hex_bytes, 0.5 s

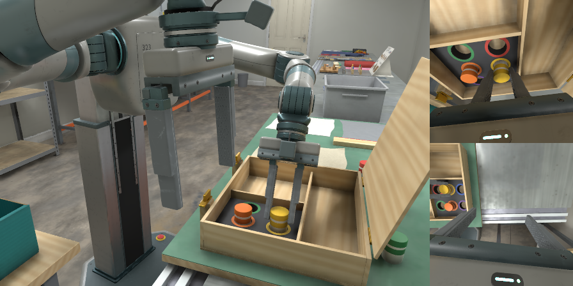R -15 190 390, 8 100 -4, -49 0 -87, 128. L 142 388 600, -17 87 -47, 94 0 -34, 39. Base. Camera 447, 0 35 94, 100 -1 0

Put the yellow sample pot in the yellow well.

80080080080080080000081B80582F800800800BA5800800800
